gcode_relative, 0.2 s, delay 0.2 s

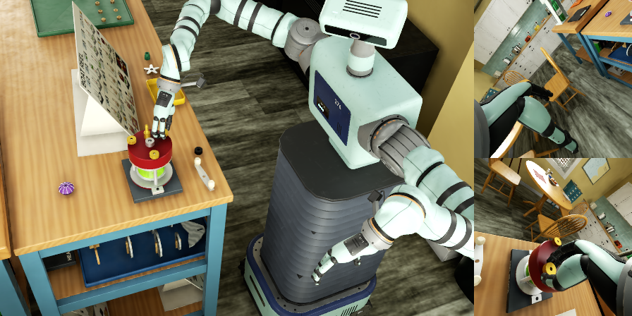R 536 -145 157, 0 -1 -100, 71 70 -1, 20, tips 15 27 103, 20 59 105, 5 60 105. L 356 449 248, 0 0 -100, -100 0 0, 81, tips 13 10 103, 18 -89 104, 3 -90 105. Base. Camera 841 877 1188, -32 -61 -73, -92 39 8

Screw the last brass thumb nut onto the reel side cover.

T1 G91 G1 X0.5 Y0.3 Z0.2 A0.2 B0.1 C24.3 S23.0
T1 M100 (thumb) -1.8 -1.8 -0.2
T1 M100 (index) -0.1 1.2 0.1
T1 M100 (middle) 0.9 0.1 -0.2
